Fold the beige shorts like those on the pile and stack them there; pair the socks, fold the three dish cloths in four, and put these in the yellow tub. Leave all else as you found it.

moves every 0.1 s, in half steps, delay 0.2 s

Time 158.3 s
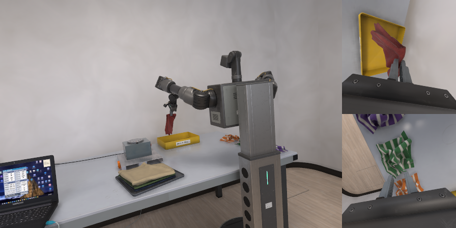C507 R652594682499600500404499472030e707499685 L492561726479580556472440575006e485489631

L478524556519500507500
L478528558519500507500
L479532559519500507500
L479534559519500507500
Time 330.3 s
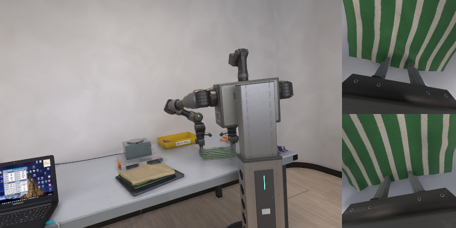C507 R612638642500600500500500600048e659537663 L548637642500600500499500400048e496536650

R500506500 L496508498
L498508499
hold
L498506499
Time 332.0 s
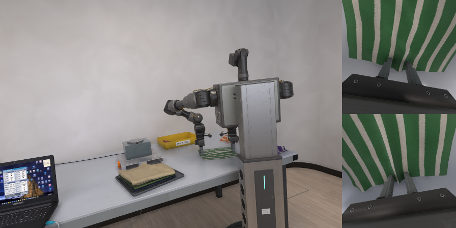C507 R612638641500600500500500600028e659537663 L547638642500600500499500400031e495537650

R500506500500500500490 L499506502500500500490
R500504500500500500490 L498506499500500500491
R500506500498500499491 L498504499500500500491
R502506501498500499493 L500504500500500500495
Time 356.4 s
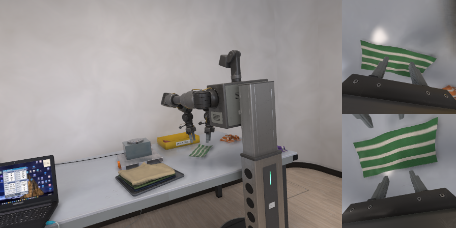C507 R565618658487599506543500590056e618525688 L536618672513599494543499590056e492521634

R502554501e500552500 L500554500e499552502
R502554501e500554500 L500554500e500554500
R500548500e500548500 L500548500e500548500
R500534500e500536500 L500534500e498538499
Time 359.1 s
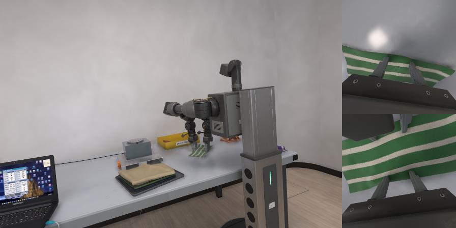C507 R562637659490599505544500590056e615543686 L538637671511599494545500590056e494538635

R500508500 L503510499
R500508500
L501508498500500500500
R500506500
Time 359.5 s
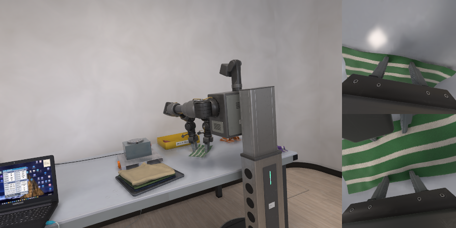C507 R562638659489599505544500590056e615544686 L538638671511599495544500590056e494539636

hold
hold
L501506498
hold
R500504500
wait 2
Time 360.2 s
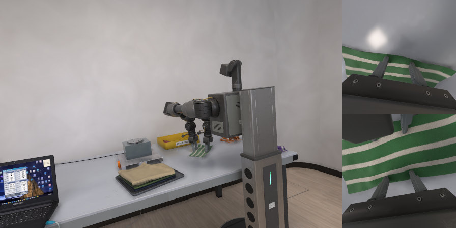C507 R562638659489599505544500590056e615544686 L538638671510599495544500590056e494539636

R500506500500500500490 L500506500498500499490
R500506500500500500490 L500508500498500499490
R500504500500500500490 L501508498500500500490
R499506502500500500490 L501506498500500500490
R499506502500500500490 L500508500498500499490
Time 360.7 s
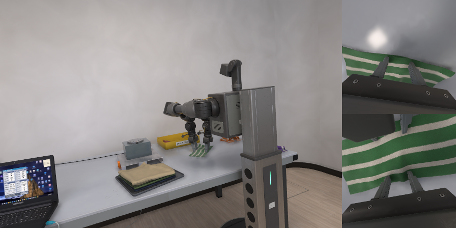C507 R562638659489599505544500590044e615544686 L538638671511599495544500590047e494539636

R499506502500500500490 L500508500498500499490
R499506502500500500490 L500508500500500500490
R500506500500500500490 L498508499500500500490
R500506500500500500490 L498508499498500499490
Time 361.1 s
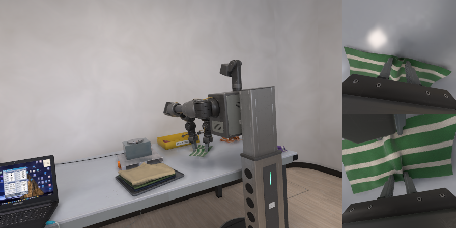C507 R562638659489599505544500590024e615544686 L539638671511599495544500590028e494539636

R500506500500500500491 L498506499498500499490
R500506500500500500492 L500508500500500500492
R502506501498500499495 L500508500500500500493
L500506500500498500494
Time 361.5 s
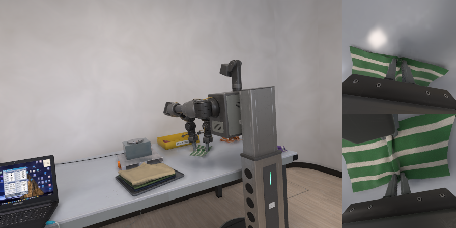C507 R561638659489599506544500590009e615544686 L539638671511599495545500590012e494539636

L498508499500498500494
R500506500500500500500 L498508499500500500495
hold
hold
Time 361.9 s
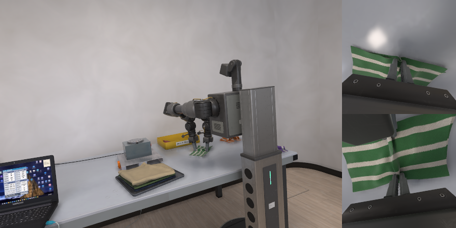C507 R561638659489599505544501590007e615544686 L539638670511599495544500590011e494539635

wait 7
R502494501 L497494501
R502478501 L497478501
R500458500 L499460502
R501444498 L500446500
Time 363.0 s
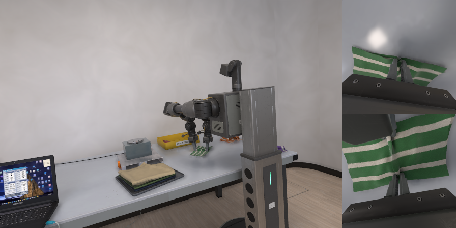C507 R562637659489599505544500590006e615544686 L538637671511599495544500590011e494539635

R502438496501500498500 L500438500
R503440499501498498500 L497438501498498499500
R502442501501494498500 L497442503498494499500
R500442504500490500500 L496440505500490500500
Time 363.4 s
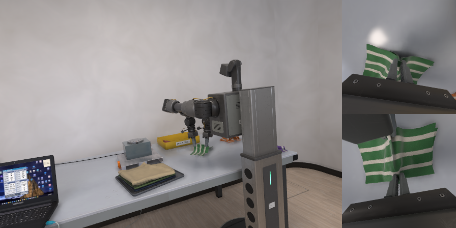C507 R562626659489599506544500590006e616537687 L538626671511599495544500590010e492533634

R499442506498488499500e511448501 L494442504499488502500
R499440511498488499500e511434496 L493440506499488502500
R499442517501486498500e513428495 L492442507500486500500
R497442521500486500500e517440497 L491442509500486500500
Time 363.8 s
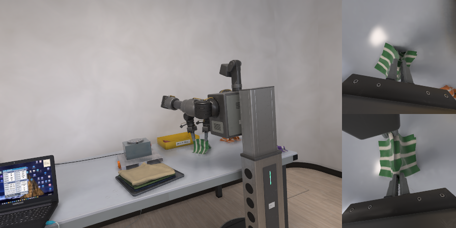C507 R561614660489599505538500592006e617527687 L538615671511599495538500592011e491525633

R496444522498486499500e517450497 L489444510500486500500e501458489
R497446525498486499500 L489446510500486500500e503450488
R498456523500488500500 L490454508500488500500e505452489
R500470515500492500500 L493468506499492502500e505466494
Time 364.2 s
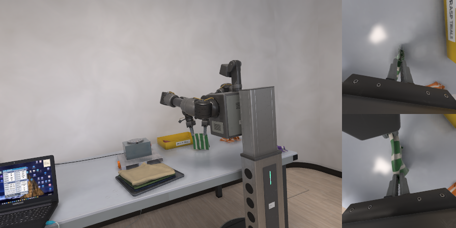C507 R561603665489599503529500596006e620515686 L536603673512599496529500596011e490518630

R498484508 L494484504e505484498
L497494503e503494499
hold
hold
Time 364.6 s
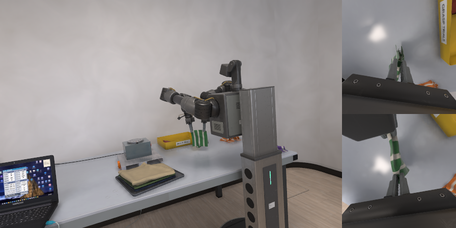C507 R560597667488599503524500597006e623509686 L535597674512599497525500597011e491511629

hold
hold
hold
hold
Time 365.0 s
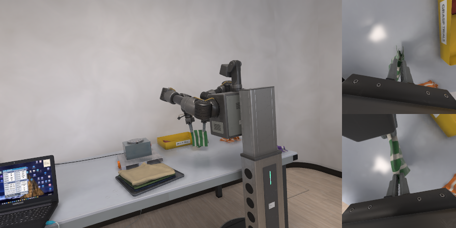C507 R560597668488599503524500597006e623509686 L535597674512599497525500597011e491510629

hold
hold
hold
hold
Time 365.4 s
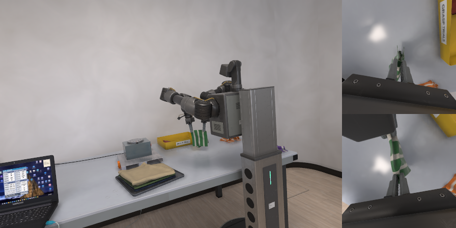C507 R560597668488599503524500597006e623509686 L535597674512599497525500597011e491510629

hold
hold
hold
hold
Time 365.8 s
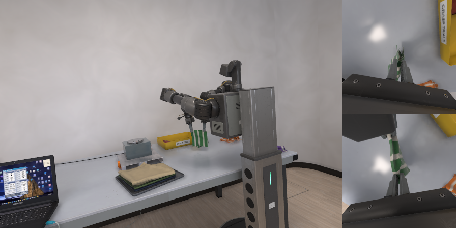C507 R560597668488599503524500597006e623509686 L535597674512599497525500597011e491510629

hold
hold
hold
hold
hold
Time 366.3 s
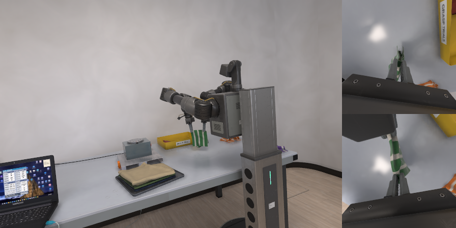C507 R560597668488599503524500597006e623509686 L535597674512599497525500597011e491510629

R500494509501494498500 L496492505500494500500
R497484521503490499500 L493482510503488499500
R496472533503484499500 L490470517503482499500
R494466541503480499500 L487464523504478500500
R492466547503476499500 L487464527504476502500
R490470550504476500500 L487468529504476502500
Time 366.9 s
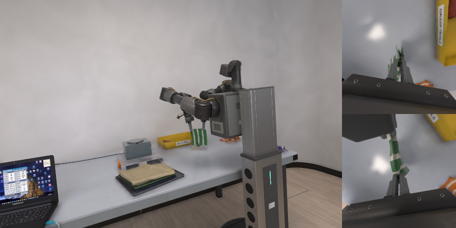C507 R559594671488599503518499598006e624507685 L534594676513599498518499598011e491509628

R489476552504478500500 L488476530504478500500
R491482553506478501500 L487480532506478501500
R488486554509480500500 L486484535508480502500
R486486558511480501500 L487486538510480502500
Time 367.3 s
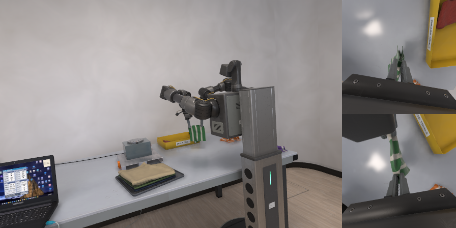C507 R557588681488599504502497600006e625503684 L531588682512599503502497600011e491507628

R486488559511482501500 L488488541510482502500
R485488561511482501500 L487490542510482502500
R486492559511482501500e489492490 L486492544511482501500
R486494559510482502500 L486494544511482501500
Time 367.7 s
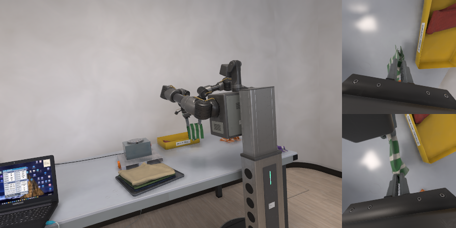C507 R554585692487599508488491599006e624502683 L529585689510599510488491599011e493506628

R487496562510484502500 L488494545510482502500
R487498562510486502500 L489496548512486503500
R488500563513490501500 L489498552512490503500
R487500562512492503500 L486500553512492503500e522502515
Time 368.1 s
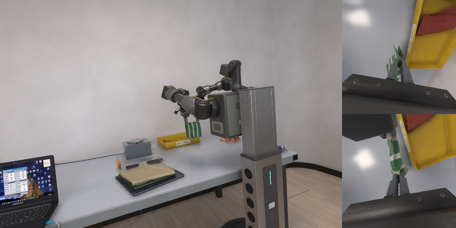C507 R551583704484598512476484596006e621501682 L526583698508598518476484596011e495507630

R487500562512494503500 L486500553511494505500
R488502563512496503500 L487500556511494505500
R488502563514496504500 L488502559511494505500
R488502563514496504500 L488500559512494503500
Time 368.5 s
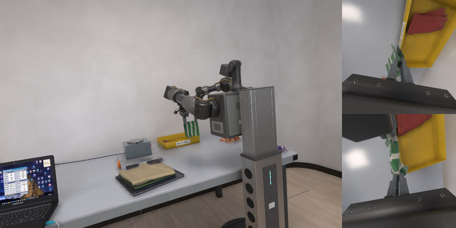C507 R548583717481597518470477593005e618504681 L524583709505596526470477593011e500508633

R488502563514494504490 L487500556514494504500
R488504559514494504500 L486502553514496504500
R486504558518498504500 L484504554516498508500
R485506557523500506500 L484504554522498510500
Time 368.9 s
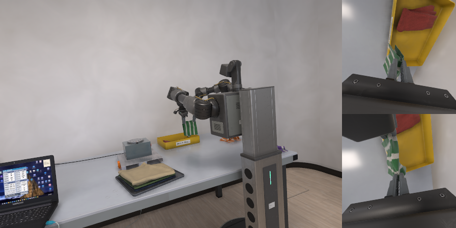C507 R546583729478594525468469589005e615508681 L521583720501594533467469589011e506511637

R483510556524500509500 L482508553524498509500
R483512556524500509500 L480512552524500509500
R482516553524502509500 L478514552524500509500
R480520552526502510500 L476518551524500509500
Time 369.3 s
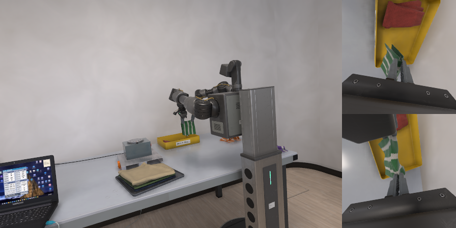C507 R543584740473589537468456584004e613512681 L518585731496589545468456584011e508515640

R481522551526500510500 L476520551524500509500
R482524549524500509500 L477522549524500509500
R482524549524500509500e492554507 L479524545524500509500
R483526547524502509500e490562507 L479526545524500509500
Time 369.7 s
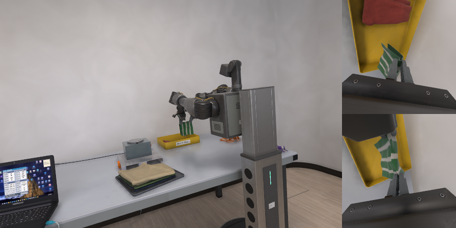C507 R538588751468580551471441575004e612519682 L514588742491580559471441576011e508521641

R484530550523502508500e487570500 L478530547522500510500
R484536550519500507500 L480534548518500508500
R486542549517500506500 L483538545517500506500
R487546542517502506500 L484542539517500506500
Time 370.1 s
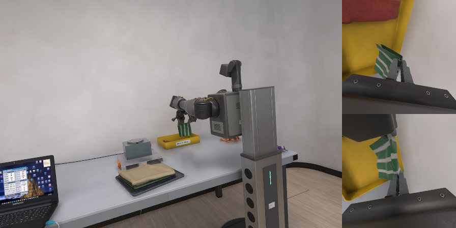C507 R535593760464569562475429565004e610530682 L510593751486569571475428565011e509529643

R491544524515502505500 L489544524513500506500
R497544505 L494544504
R509542485502502501500 L505540480500500500500e483508494
R517544464492502498500 L514540460495500497500
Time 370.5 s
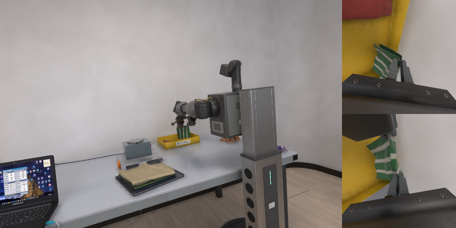C507 R532601768461562568477422558004e602546676 L507601759484561577478421558011e514541645

R522540453486500496500 L516542450486500496500
R521544450483500494500 L516544450483498494500
R519546454482500492500 L516544452479500493500
R518548456478502490500 L516548452477500492500
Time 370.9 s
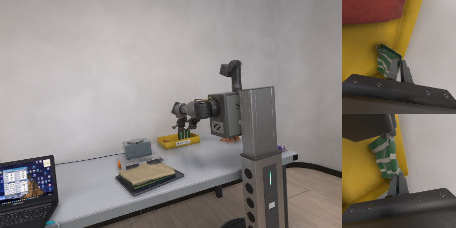C507 R534610762462564567477424560004e609545682 L509610753485564576477423560011e510542643

R518550456477502492500 L515548454476500491500
R518550456477502492500 L514548456476500491500
R519550460476500491500 L515548458476500491500
R517548464476500491500 L514548460475500493500
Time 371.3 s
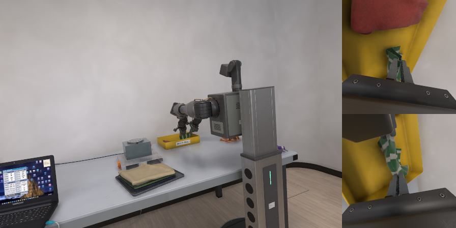C507 R538620752466576556473435571004e611545683 L513620743489576564473436571011e508543642

R516550466476502491500 L512550464475500493500
R514550469478502490500 L509546467477500492500
R512542475480502491500 L508540473481500493500
R508528482485500493500 L504528482485500495500
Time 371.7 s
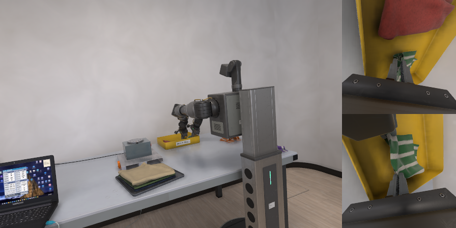C507 R540628746470584544470448580004e609549681 L516628737493585553470448580011e511546643

R506512492 L501514489
R503504497
hold
hold
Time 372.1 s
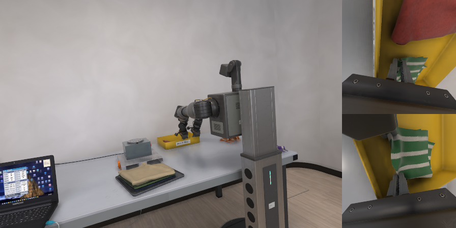C507 R542634742474590535468457584004e602554675 L517634733497590544468457585011e516549645

R500488504 L497486503
R498470510502502501500 L494468508502500501500
R496448514 L494448513504500502500
R495434515504502500500 L494434513503500503500
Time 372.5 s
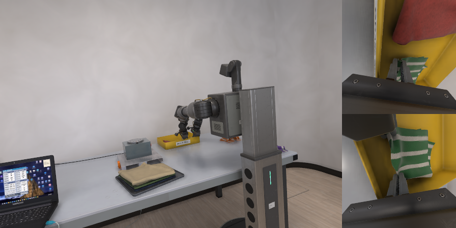C507 R541633743474590535468457584004e602553675 L517633734497590544468457585011e515548645

R497428512 L495426511
R498426508 L496424509
R499424506498500499500 L497426505e497446501
R500424504e499450502 L498426504498500499500
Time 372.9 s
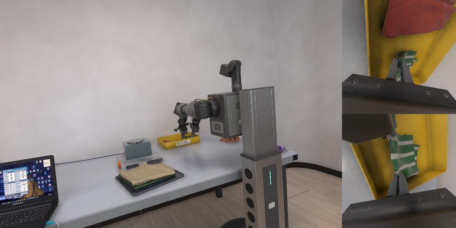C507 R540620745474589538469455584004e602545676 L516620736495589546469455584011e515539645

R500426500496500498500e495452497 L497424501496500498500
R503426497496500498500e491458496 L499424497495500497500
R503422493493500497500e491450491 L502420492492500498500
R507418485491500496500e495444491 L505418485490500498500
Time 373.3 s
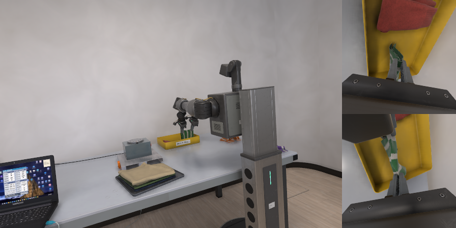C507 R540607746474589536468457584004e602537676 L516607737496589545468457584011e515532645

R510422478489500495500e498444490 L508422477490500498500
R511432472488500497500 L511432472489500495500
R514454465487500494500 L513454467489500495500
R518474457487502494500 L516474461486500496500
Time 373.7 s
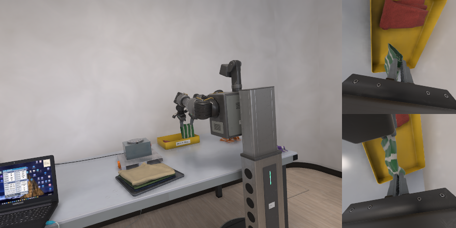C507 R541591744475592531468462586004e600527675 L516591734498592540468462587011e518521644

R523488445485502493500 L520486448485500495500
R529490434485500495500 L525490432485500495500
R532490422485498495500 L529490423485500495500
R532490416485498495500 L532492416485500495500
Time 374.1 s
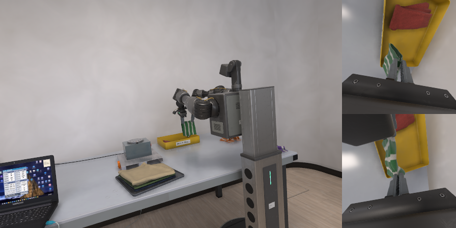C507 R544585735479595524467470590004e604518676 L520584726501595531466471590011e516514642

R531494419485500493500e551462519 L531496419485500493500e455476473
R529500423485500493500e543460511 L527500422487500494500e460474473
R528508425487500494500e539472511 L526508426487500494500e467478476
R527514427488500497500e537490515 L527514427489500495500e466486478
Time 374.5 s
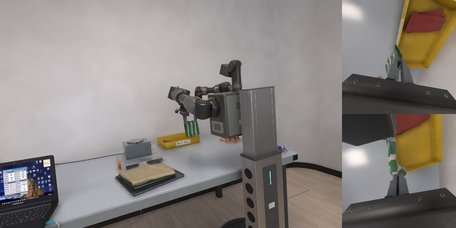C507 R551583718483597514466481592004e619509683 L526583709505598521465481592011e503508635

R528522429488500497500e532492513 L528522429488500497500e466500482
R528528431488500497500e526494510 L526526430490500498500e467510485
R526534430489500495500 L525532432491500496500e470516488
R525536432489500495500 L525536432491500496500
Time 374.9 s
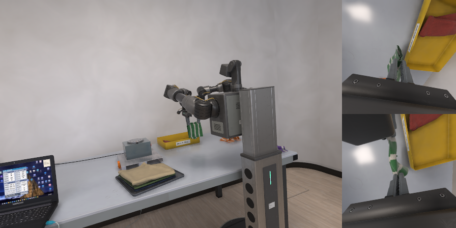C507 R555585706485599508466487593004e625507686 L531585697507599515465488593011e498506632

R523538436489500495500 L523538436491500496500
R523540440490500498500 L523540440491500496500
R522544442492500498500 L522546444491500496500
R520546448493500497500 L520548448493500497500
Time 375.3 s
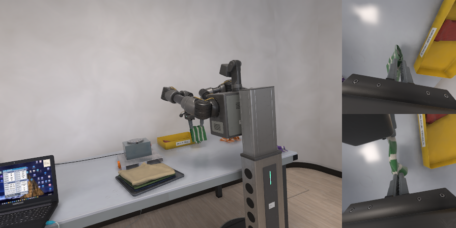C507 R560592692487599501465495594004e629509688 L536591683509599510464494593011e493510630

R514542460495500497500 L515542458494500499500
R510532474496500498500 L508530473
R506516487 L504516486498502499500
R503506495498500499500
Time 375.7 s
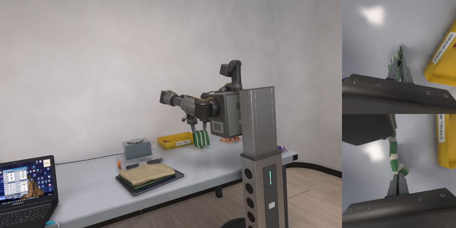C507 R564601682489599497465499594004e630515691 L540600673511599505464499593011e489516629

R501500498
hold
hold
hold
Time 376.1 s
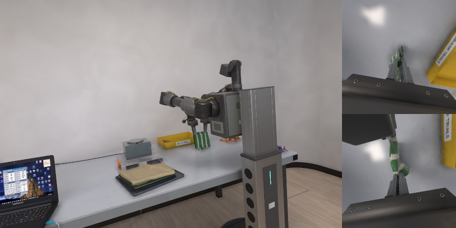C507 R564603681489599496465500594004e630517691 L540603672511599504465500594011e489517629

hold
hold
hold
hold
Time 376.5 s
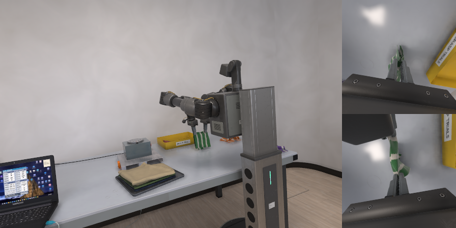C507 R564603681489599496465500594004e630516691 L540603672511599504465500594011e489517629

hold
hold
hold
hold
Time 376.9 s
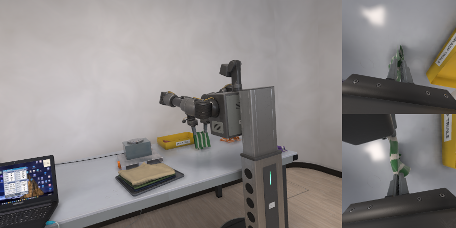C507 R564603681489599496465500594004e630516691 L540603672511599504465500594011e489517629

hold
hold
hold
hold
